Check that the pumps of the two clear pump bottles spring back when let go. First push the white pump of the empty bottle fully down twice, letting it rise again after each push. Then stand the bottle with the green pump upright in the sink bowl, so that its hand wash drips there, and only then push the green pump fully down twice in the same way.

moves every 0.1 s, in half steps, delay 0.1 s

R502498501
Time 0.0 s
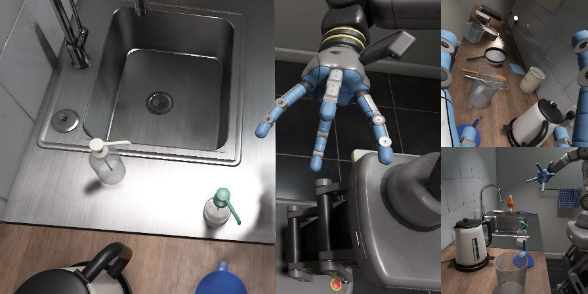C565 R539587294469508405409526532126t500427623i572500623m500572623r428500623e604552310

Rt500506503i497500501m500497501r503500501
Rt500526508i483500506m500483506r517500506
Rt500554507i465500509m500465509r535500509
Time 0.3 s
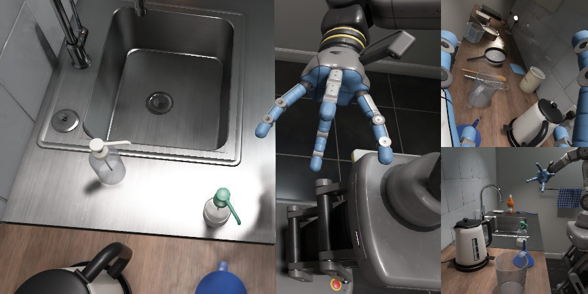C565 R539587294469508405409526532126t500429624i572500623m500572623r428500623e604552310

Rt500573494i455500506m500455506r545500506
Rt500570480i459500502m500459502r541500502
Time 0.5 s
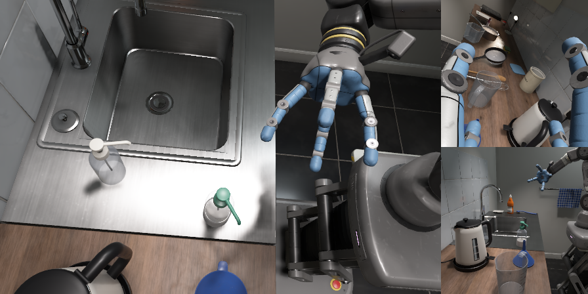C565 R539587294469508405409526532093t500453631i559500629m500559629r441500629e604552310

hold
Ri494500500m500494500r506500500
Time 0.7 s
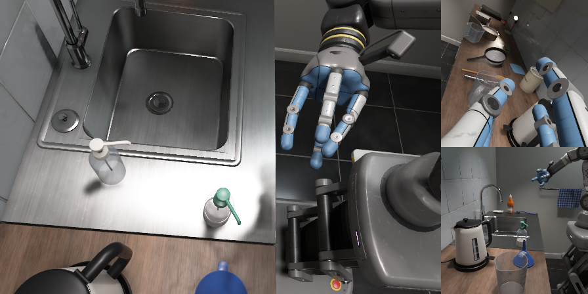C565 R539587294469508405409526532016t500502624i531500632m500531632r469500632e604552310

Rt500506495i497500499m500496499r503500499
Rt500499500i494500493m500491493r506500493
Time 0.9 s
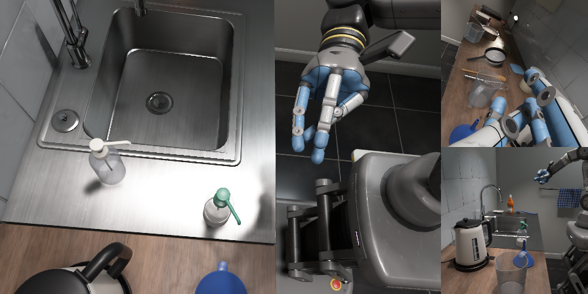C565 R539587294469508405409526532000t500518615i522500631m500524632r478500631e604552310

Rt500492505i493500477m500490477r510500478
Rt500485507i498500465m500493464r502500465
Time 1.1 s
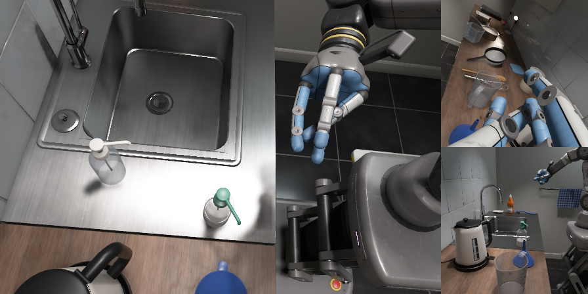C565 R539587294469508405409526532000t500518615i516500627m500521629r484500627e604552310

Rt500484508i504500470m500499465r495500470
Rt500486507i508500481m500496476r491500481
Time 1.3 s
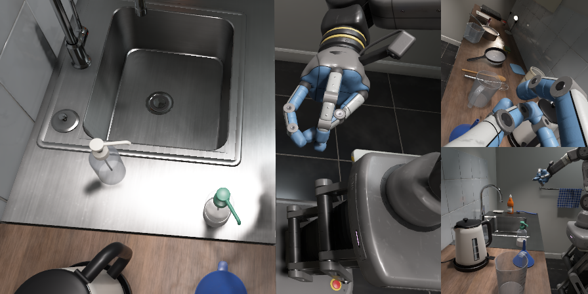C565 R539587294469508405409526532000t500516615i511500610m500523619r490500611e604552310

Rt500494502i503500492m500502488
Rt500496501i503500497r497500496
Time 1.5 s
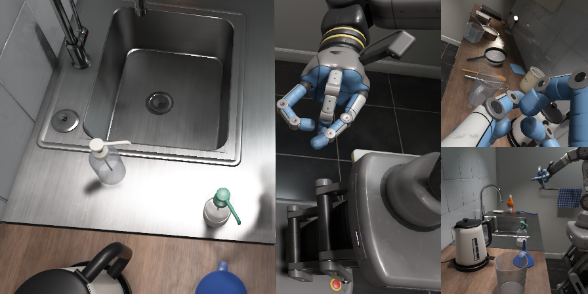C565 R539587294469508405409526532001t500504622i516500594m500518595r484500595e604552310

Rm500501497
R493504502501504498500t500498501i502500499
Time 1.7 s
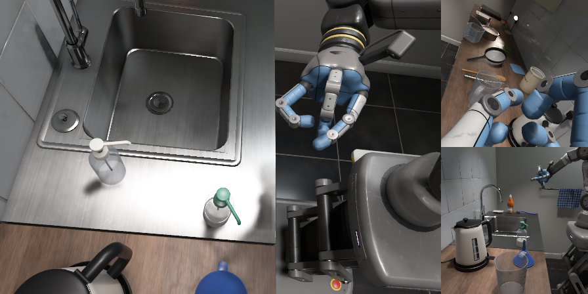C565 R539587294469508405409526532004t500502622i518500592m500519592r481500592e604552310

R481516505504512495500
R464528509506520492500
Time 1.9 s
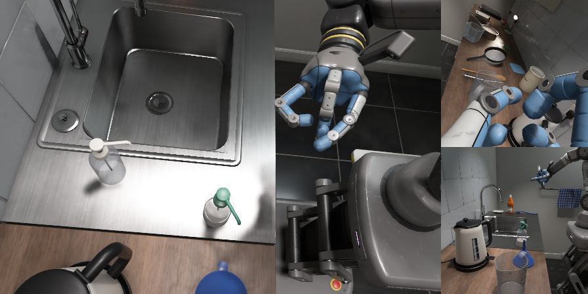C565 R538588294468509406410526534006t500500623i519500591m500520591r481500591e604552310

R450538514509528489500
R443544516510532488500
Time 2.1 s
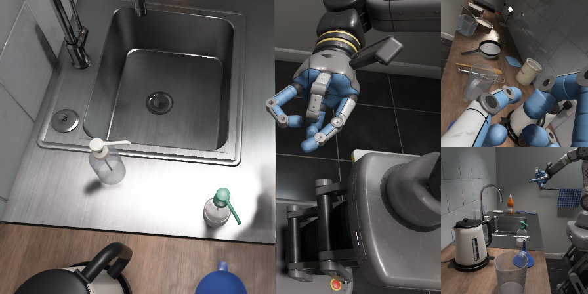C565 R534591295461512409413528540006t500500623i519500591m500520591r481500591e603552310

R443544516510532488500
R442544517509532486500
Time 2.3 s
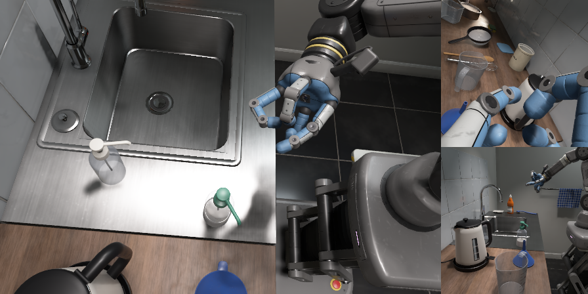C565 R528596297452517414420530551006t500500623i519500591m500520591r481500591e602552310

R442544520509534486500
R442544520509534486500
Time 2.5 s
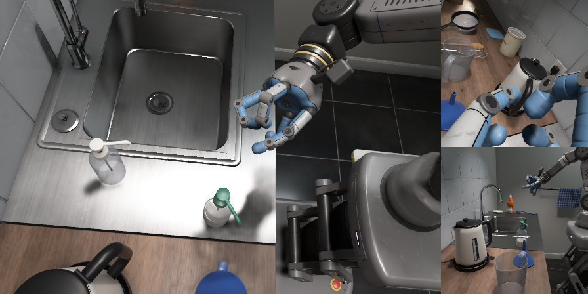C565 R521601299443522421428532561006t500500623i519500591m500520591r481500591e601552311

R444544521506534487500
R445544523504534485500
